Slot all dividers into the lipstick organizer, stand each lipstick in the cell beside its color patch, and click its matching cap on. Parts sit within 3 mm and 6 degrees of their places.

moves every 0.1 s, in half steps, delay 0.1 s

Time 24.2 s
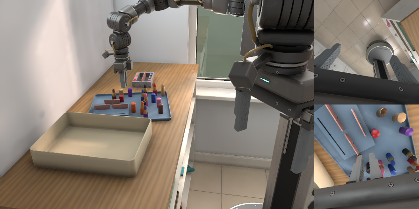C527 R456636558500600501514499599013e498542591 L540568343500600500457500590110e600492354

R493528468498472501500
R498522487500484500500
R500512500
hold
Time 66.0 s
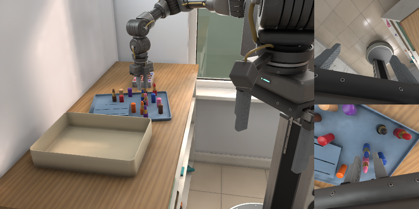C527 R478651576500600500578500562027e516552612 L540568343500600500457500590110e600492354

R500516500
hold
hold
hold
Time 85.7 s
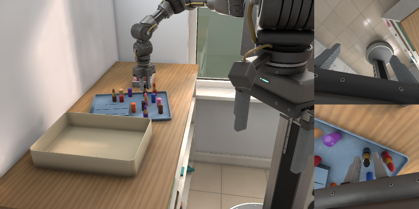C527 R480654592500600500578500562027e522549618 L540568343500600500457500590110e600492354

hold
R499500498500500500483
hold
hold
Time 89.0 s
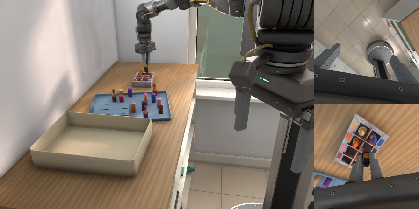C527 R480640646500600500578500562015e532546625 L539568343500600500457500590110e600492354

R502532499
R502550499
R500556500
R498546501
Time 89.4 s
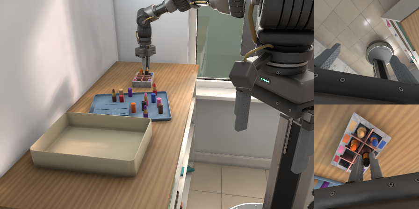C527 R480649646500600500578500562015e529549623 L540568343500600500457500590110e600492354

R500530500
R502514499
R502508499
hold
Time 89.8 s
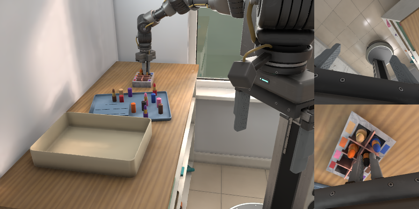C527 R480653646500600500578500562015e528550622 L540568343500600500457500590110e600492354

hold
hold
R500500500500500500512
hold
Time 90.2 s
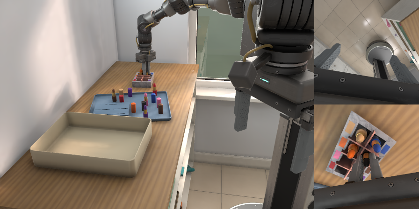C527 R480654646500600500578500562017e528550622 L539568343500600500457500590110e600492354

hold
hold
R500492500
R500480500
R500458500
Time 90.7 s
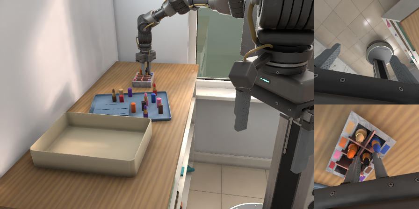C527 R480653646500600500578500562027e529550623 L539568343500600500457500590110e600492354

R500434500
R501422484
R502428454
R501448421
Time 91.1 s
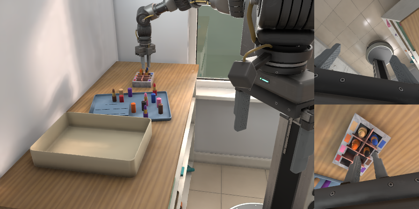C527 R480640644499600500578501562027e534545627 L540568343500600500457500590110e600492354

R503472401
R501490388
R501498388
R500500386
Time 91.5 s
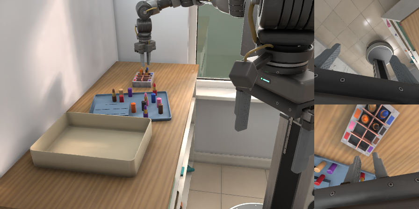C527 R480635625499600500578500562027e537544628 L540568343500600500457500590110e600492354

R502500386
R503500387
R503500387
R503500387
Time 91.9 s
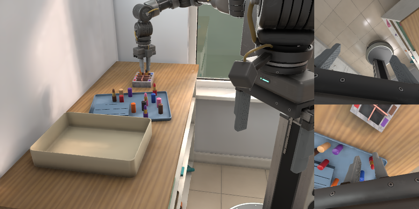C527 R481635602499600500578500562027e531545625 L540568343500600500457500590110e600492354

R503500387
R501502388e443504461
R503508387e437504453
R501514402
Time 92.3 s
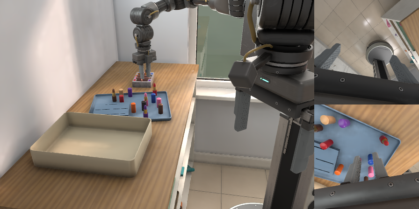C527 R481635577499600500578500562027e521546617 L539568343500600500457500590110e600491354

R502524423
R500528451
R502526477
R502518495
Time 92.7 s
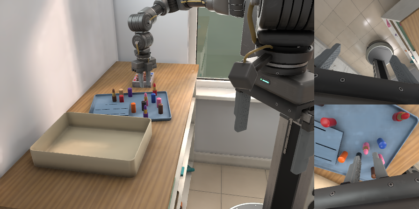C527 R481640566500600500578500562027e514548611 L539568343500600500457500590110e600492354

R501508502
hold
hold
R500538500
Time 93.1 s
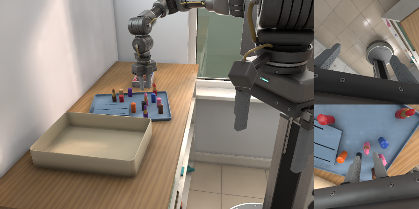C527 R481641566500600500578500562027e514549611 L540568343500600500457500590110e600492354

R500574500
R501576502
R498544501
hold
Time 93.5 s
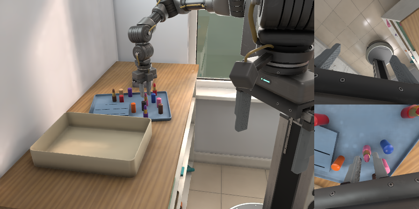C527 R481653566500600500578500562027e512554608 L539568343500600500457500590110e600492354

hold
R502498499
hold
hold
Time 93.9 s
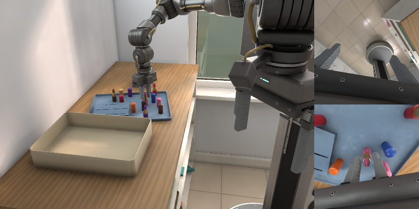C527 R481654566500600500578500562027e512554608 L540568343500600500457500590110e600492354

R500502500500500500483
hold
hold
hold
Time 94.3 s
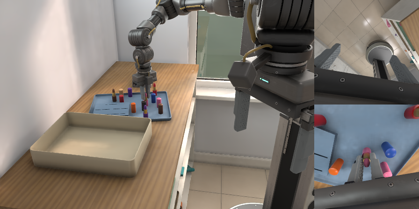C527 R481654566500600500578500562015e512554608 L539568343500600500457500590110e600492354

R500492500
R500478500500500500494
R500456500
R500434500
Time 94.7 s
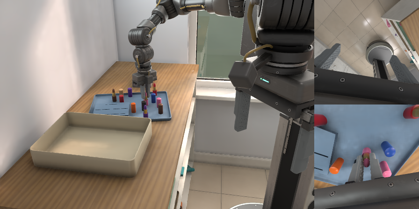C527 R481651566499600500578500562015e513552609 L539568343500600500457500590110e600492354

R500414504
R499398512
R495412540
R489444577
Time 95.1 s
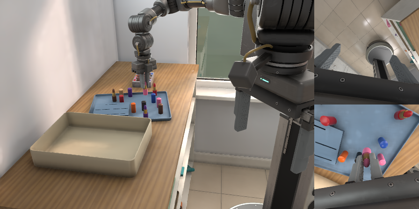C527 R481634567499600500578501562015e517546614 L540568343500600500457500590110e600492354

R484476608501500497500
R483492620
R482498622
R484500622
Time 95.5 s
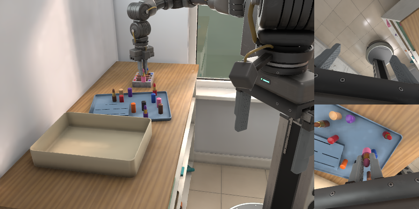C527 R478629588500600500578500562015e526544621 L540568343500600500457500590110e600492354

R482500618
R483498620
R482500618
R481502621
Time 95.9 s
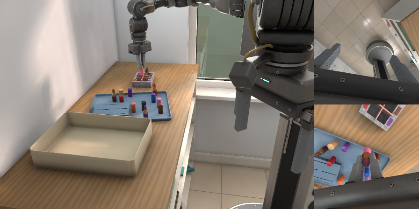C527 R474629612501600500578500562015e531544624 L540568343500600500457500590110e600492354

R482508618
R482518613
R486534589
R493550550
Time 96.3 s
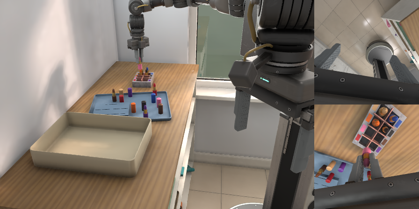C527 R471631635500600499578500562015e526546621 L540568343500600500457500590110e600492354

R496550515
R498536501e495504494
R499516498
R501504497
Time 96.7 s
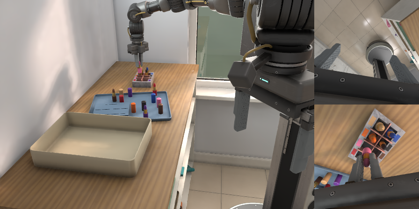C527 R471640639500600500578500562015e524548620 L539568343500600500457500590110e600492354

hold
R500500500
hold
hold
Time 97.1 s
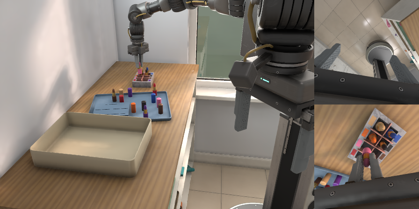C527 R471640638500600500578500562015e524548620 L540568343500600500457500590110e600492354

R499516498
R499532498
R500550500
R501558502
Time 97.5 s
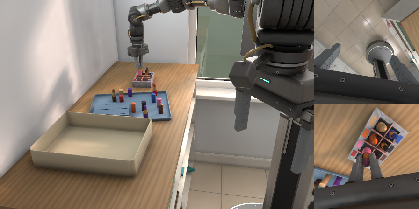C527 R470644638500600500578500562015e522550618 L540568343500600500457500590110e600492354

R500552500
R500534500
R500516500
R502506499
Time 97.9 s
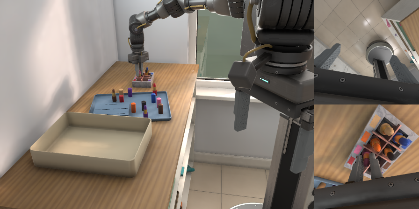C527 R470653638500600500578500562015e520554616 L539568343500600500457500590110e600492354

hold
R500502500
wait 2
R500502500500498500512
hold
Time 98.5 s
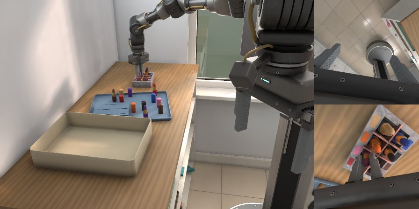C527 R470654638500600500578500562015e520554616 L540568343500600500457500590110e600492354

R500502500500500500500
hold
R501498502
R501486502
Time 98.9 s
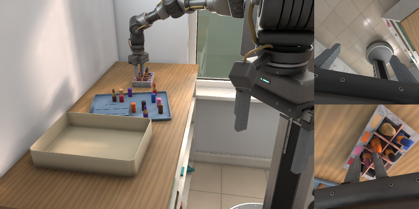C527 R470654638500600500578500562027e520554616 L540568343500600500457500590110e600492354

R500470500
R500446500
R500428496
R488422475
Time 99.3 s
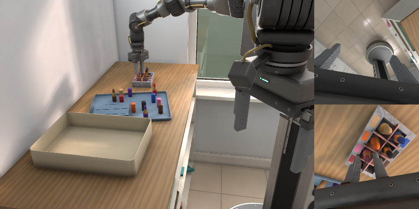C527 R470646638500600500578500562027e523549619 L539568343500600500457500590110e600492354

R474436448
R461460425
R454480411
R451494406
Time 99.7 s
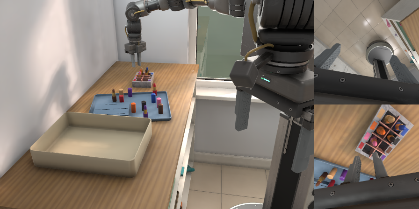C527 R464635625500600500578500562027e521547617 L540568343500600500457500590110e600492354

R451500404
R453500405
R453500405
R451500406e453498445
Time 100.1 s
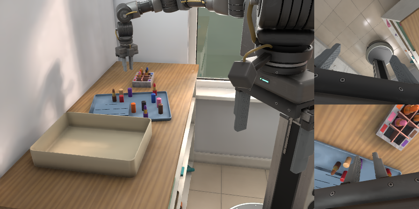C527 R455635609500600500578500562027e512548609 L539568343500600500457500590110e600492354

R451502406e448492439
R451504406e448494434
R453508409e450502431
R463518425
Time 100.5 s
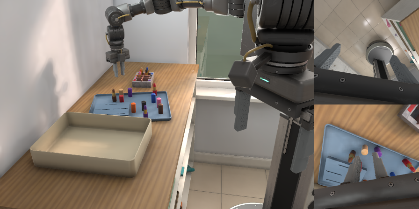C527 R446636590500600500578500562027e501547596 L539568343500600500457500590110e600492354

R473526444
R486530471
R492522488
R498512501
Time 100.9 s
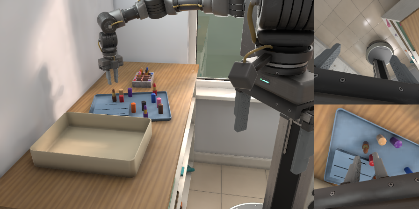C527 R441641580500600500578500562027e497550588 L539568343500600500457500590110e600492354

R500504500
hold
hold
R502538499
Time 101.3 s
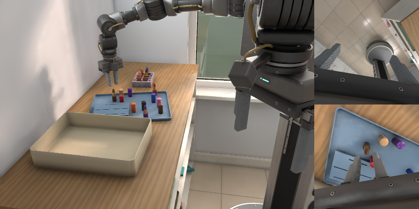C527 R441642580500600500578500562027e497551588 L540568343500600500457500590110e600492354

R502574499
R502574499
R498544501
R498516501
